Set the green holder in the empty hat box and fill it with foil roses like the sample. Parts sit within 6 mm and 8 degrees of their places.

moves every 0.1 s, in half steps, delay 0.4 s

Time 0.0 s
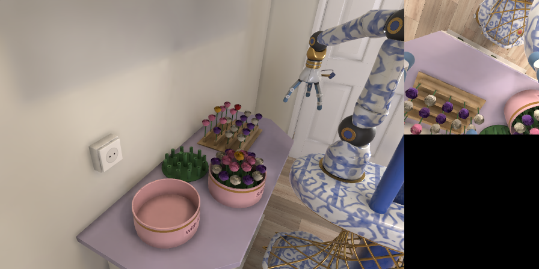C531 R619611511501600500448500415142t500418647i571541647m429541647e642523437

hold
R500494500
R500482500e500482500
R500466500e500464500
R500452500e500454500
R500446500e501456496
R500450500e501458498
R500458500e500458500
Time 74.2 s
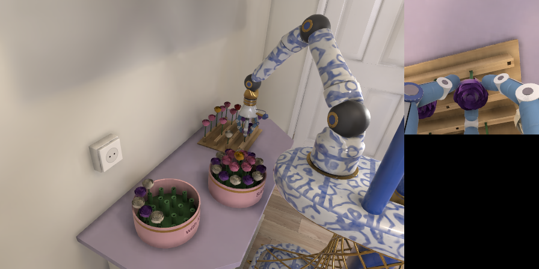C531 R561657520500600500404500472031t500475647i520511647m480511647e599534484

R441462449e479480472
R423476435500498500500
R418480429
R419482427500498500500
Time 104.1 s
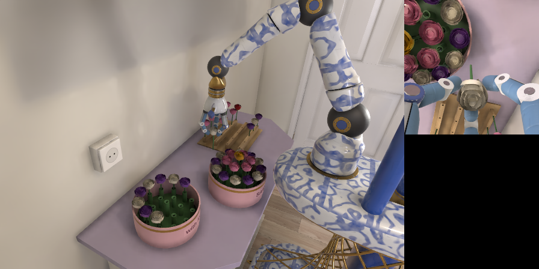C531 R516626463500600501427500568030t500478646i520512646m479511646e579514448

R464510395498498499500
R464512395
R467518399499498502500e459520473
R470524407
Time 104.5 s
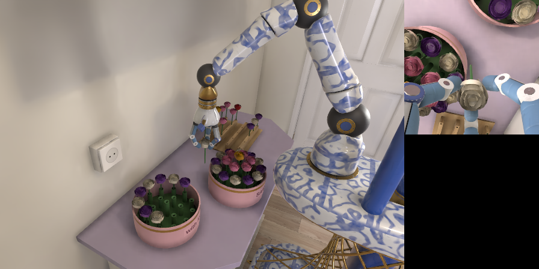C531 R507627441500600501426500567030t500478646i520512646m479511646e573515440

R478532431
R486536458
R494524483
hold
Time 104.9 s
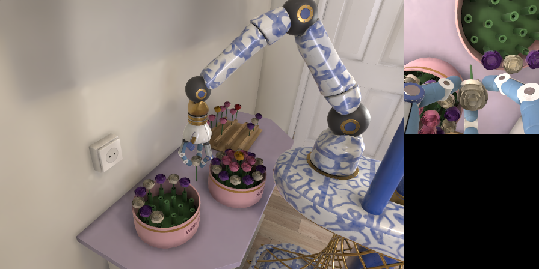C531 R500630420500600501425500567030t500478646i520512646m479511646e564519433

R502500501
hold
R499502502
R499518504
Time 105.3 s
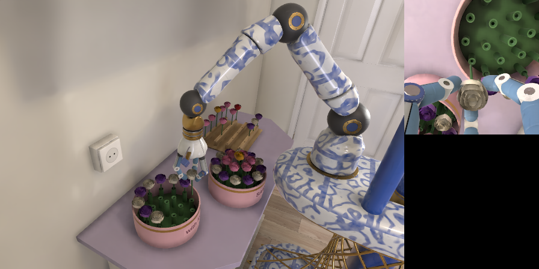C531 R497636412500600501425500566030t500478646i520512646m479511646e558523430

R499536504i498498499m505498498
R499548502
R500552500
R504554501
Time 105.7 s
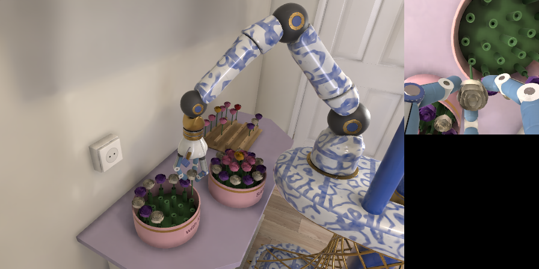C531 R497636412500600501425499566030t500478646i520512646m479511646e558523430

R506550502t500502500m503499499
R504536501500500500500t500501500i499500500m501499500
R502518501t500499500i501500500m499500500
R500506500t500499500i501501500m499501500
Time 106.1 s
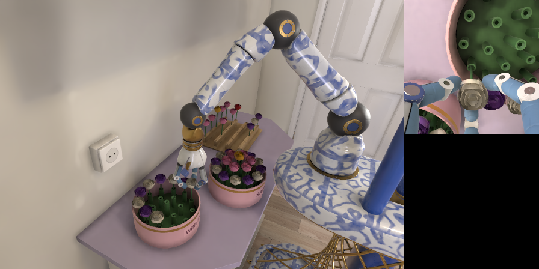C531 R497647412500600501425500566030t500478646i521512646m480512646e553527430

Rt500498500i502501500m498501500
Rt500497500i502501500m497501500
Rt500496500i504502500m496502500
Rt500496500i503502500
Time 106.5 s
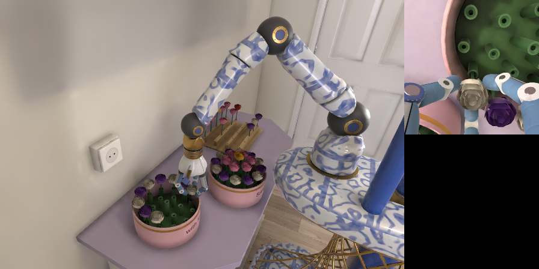C531 R497653412500600500425500566032t500477647i522512646m479512646e549531429

R500494500t500497500
R500474500t500498500m499501500
R504454506
R520444525500496500500t500499500
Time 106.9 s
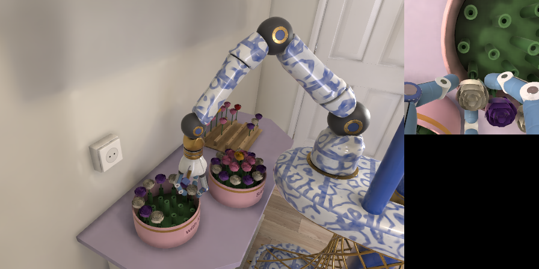C531 R497653412500600500425500566039t500473647i524513646m476514646e549531429

R536444551500492500500
R551452572500486500500
R559464584501480498500
R563474592501476498500
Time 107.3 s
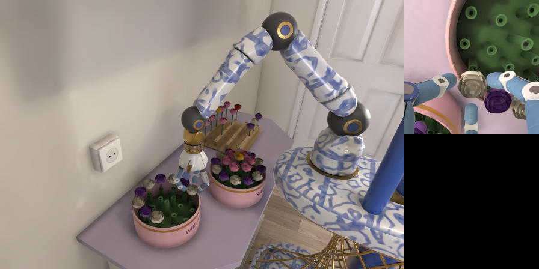C531 R498647413500600501425499566043t500471647i526514647m475515646e552528429

R563480596501474498500
R563484596500474500500e560480545
R561488595501476498500e557484542
R560492597501476498500
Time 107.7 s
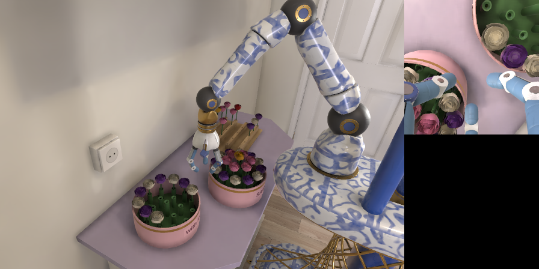C531 R509638428500600501418499557043t500470647i526515647m475515646e564519436

R560494599501474498500
R560494599501474498500
R558496598501474498500
R555500599500474500500
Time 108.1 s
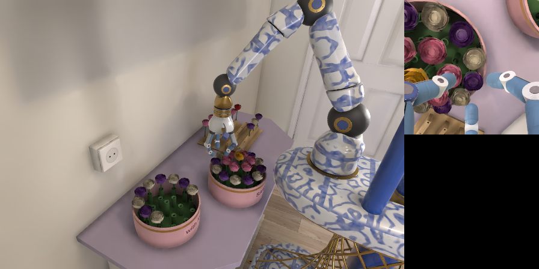C531 R523635448500600500409499541043t500470647i526515647m474515646e577514445

R555502599500474500500
R556504602503474499500
R555506601503474499500
R553508600503476499500
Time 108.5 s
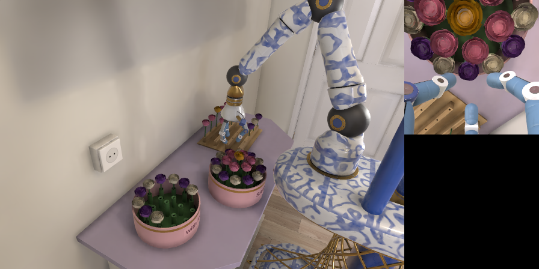C531 R535634469500600500403500523043t500470647i526515647m474515646e587512451

R553508600500476500500
R552512602500474500500
R550516602503474499500e536534555
R548520601503476499500e534538554
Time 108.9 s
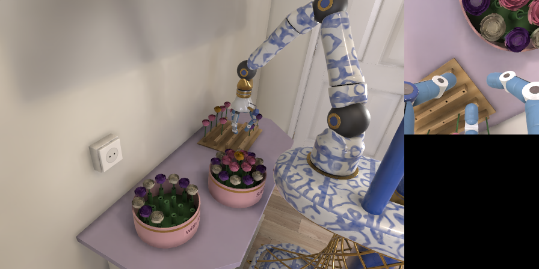C531 R547635490500600500400500504043t500470647i526515647m474515646e595514460

R546524600502476501500
R545532599502480501500
R539540591503484499500
R528544565
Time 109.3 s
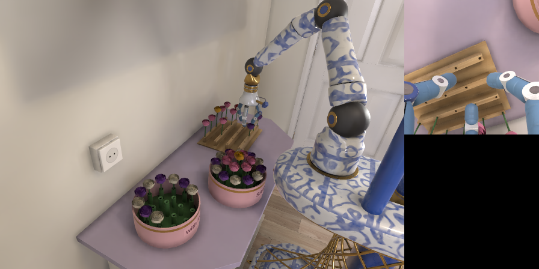C531 R558638511500600499401500485043t500470647i526515647m474515646e603520471

R516542536
R505526515
hold
hold
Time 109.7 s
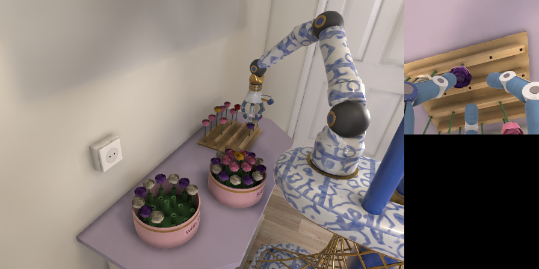C531 R567645531500600499404500472043t500470647i526515647m474515646e608531482

hold
R500514500
R500530500
R500536500
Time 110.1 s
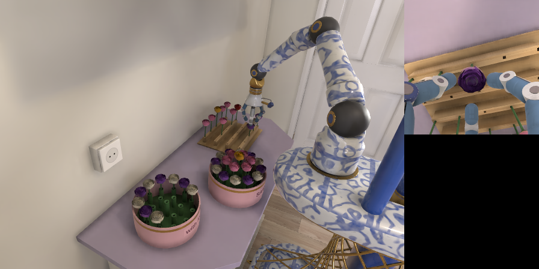C531 R569650534500600500404500472043t500470647i526515647m474515646e608535487

R500530500t500503500i498499500m502499500
R501520498t500505500i496498500m504498500
R500512500t500505500i496498500
Rt500505500i496498500m504498500
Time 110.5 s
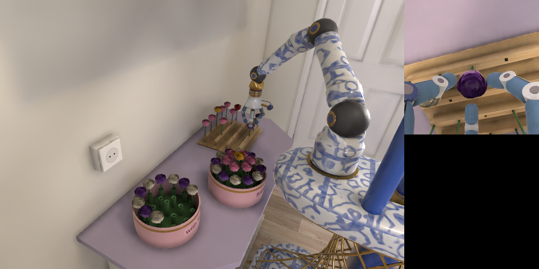C531 R569654534500600500404500472043t500470647i526515647m474515646e608537488

Rt500505500i496498500m504498500
Ri496498500m504498500
Rt500502499i497498499m503498499
R501496498t500504498i494497497m505496497
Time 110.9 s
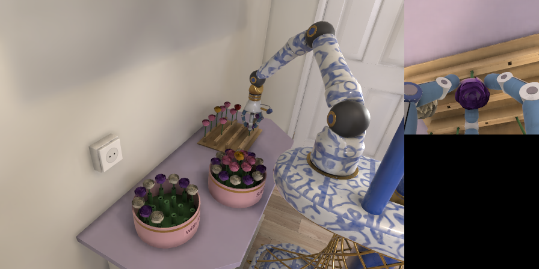C531 R569658534500600500404500472035t500475647i522513647m478513646e607540489

R501482498
R498464499m505497498
R498442499i496497498
R494426493m505498498
R479424470
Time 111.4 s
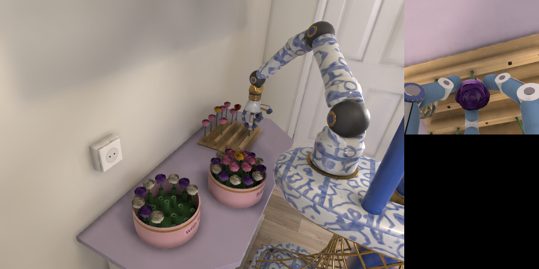C531 R569657534500600500404500472032t500477647i521512647m479512647e607539489

R464432445
R450444424498498499500e490454455
R444454413
R442462408499498502500
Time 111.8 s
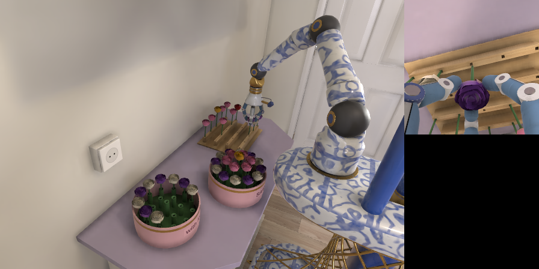C531 R568646534500600501404501472030t500477646i520512646m480511646e608533485

R441468405
R441470404497498501500
R443474406498498499500
R443476404498498499500
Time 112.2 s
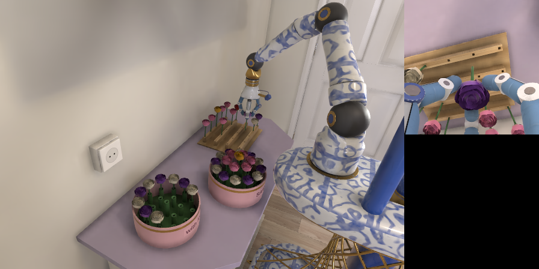C531 R559634519501600501404501472030t500477646i521511646m480511646e606523475

R444478402m503499499
R445480401497498501500
R445482401
R447484400498498499500
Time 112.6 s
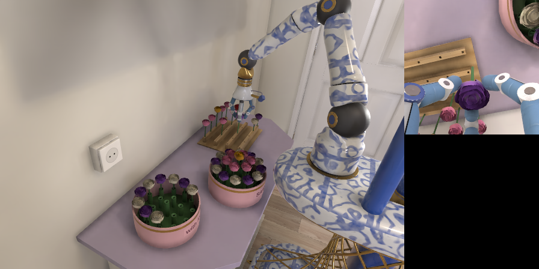C531 R546628499500600501405500470030t500478646i520511646m480511646e600516464

R447486400498496499500e475496475
R448490398e474500479
R450492398e471500480
R451492397497498501500
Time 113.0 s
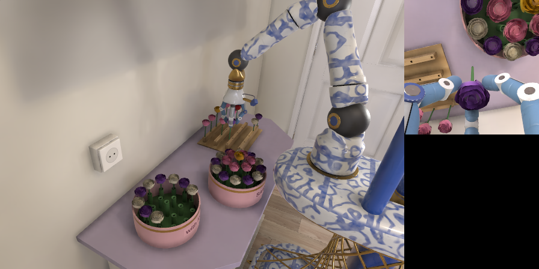C531 R534623479500600501405500469030t500478646i520511646m480512646e595512455

R451494397
R453496397
R453500395500498500500
R454504394
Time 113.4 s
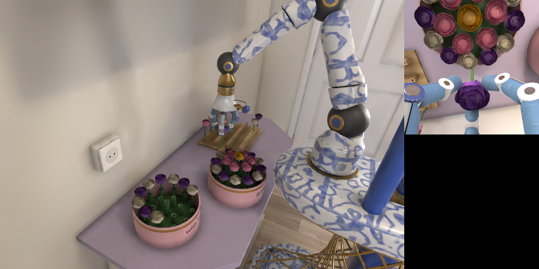C531 R523621458500600501405501468030t500478646i520511646m480512646e588511450

R456508394
R458512395497498501500
R459520398497496501500
R461534403e437536475
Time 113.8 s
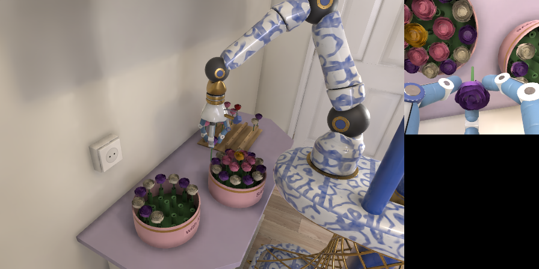C531 R513620436500600501406501467030t500478646i520511646m480512646e579513445

R467546414e437540475
R478552442
R490550470
R497532490
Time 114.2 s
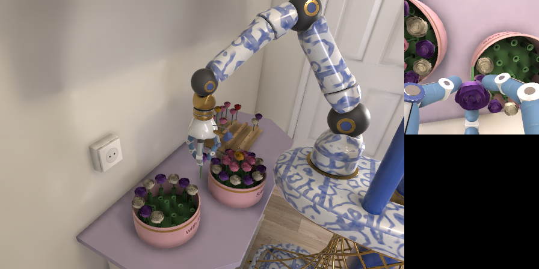C531 R503623414501600500406501465030t500478646i520511646m480512646e567518439

hold
hold
Ri495498498m502497499
R502504501
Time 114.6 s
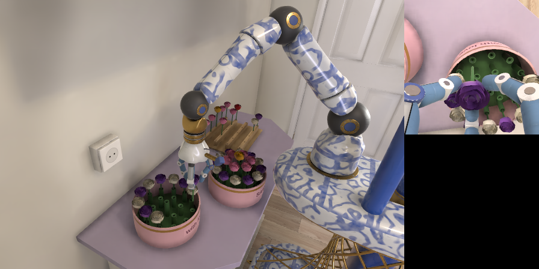C531 R498633400500600500407500464030t500478646i520511646m480512646e556526434

R502520501
R503540503
R503552503i497498499m504499499
R501554503
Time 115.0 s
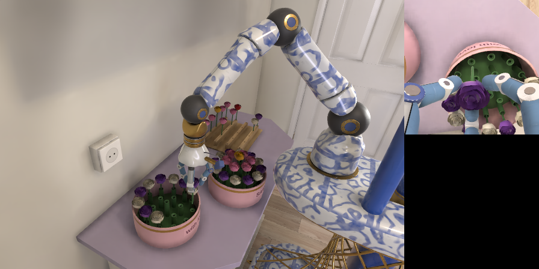C531 R498635400500600500407500464030t500478646i520511646m480512646e555526434

R500556500
R500554500502500501500t500503499i497498499m503499499
R500538500t500501500i499499500m501499500
R501520498t500499500i501500500m499500500
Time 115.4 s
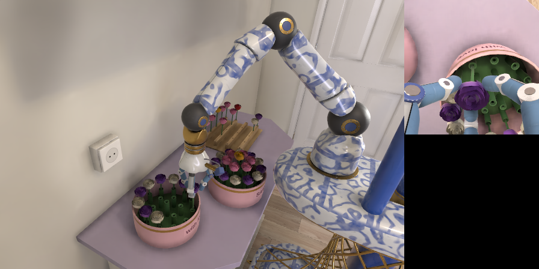C531 R498642401500600500407500464030t500478646i520512646m479511646e552529434

Rt500498500i501501500m498500500
Rt500498500i502501500m498501500
Rt500497500i502502500m498501500
Rt500496500i504502500m496502500
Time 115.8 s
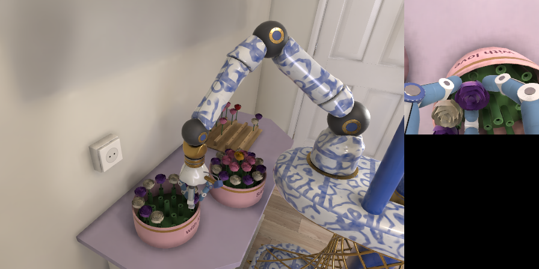C531 R498652401500600500407500464030t500478646i520512646m480512646e547534433

Rt500495500m497502500
R499496502
R501476503
R504452506
